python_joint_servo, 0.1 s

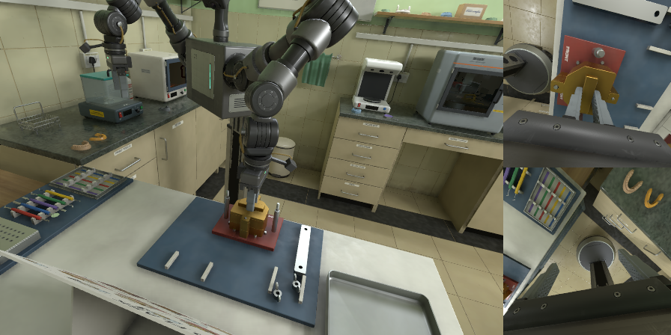R joints 145 -9 -130 99 -31 46 -157, 456 21 286, 0 0 -100, 0 -100 0, 110. L joints -3 123 -40 121 -38 10 63, 265 594 100, 0 -1 -100, 79 62 0, 20. Torso joints 737. Base. Camera 626 1047 526, -54 -70 -48, -82 57 9
right.servo_j([2.525, -0.160, -2.277, 1.725, -0.540, 0.808, -2.735])
right.gripper.move(0.110)
left.servo_j([-0.048, 2.145, -0.697, 2.119, -0.664, 0.170, 1.094])
left.gripper.move(0.020)
torso.move(0.737)
base.move(0.000, 0.000, 0.000)

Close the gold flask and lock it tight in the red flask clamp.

right.servo_j([2.525, -0.161, -2.277, 1.724, -0.540, 0.809, -2.735])
left.servo_j([-0.050, 2.143, -0.696, 2.116, -0.664, 0.171, 1.092])
left.gripper.move(0.042)
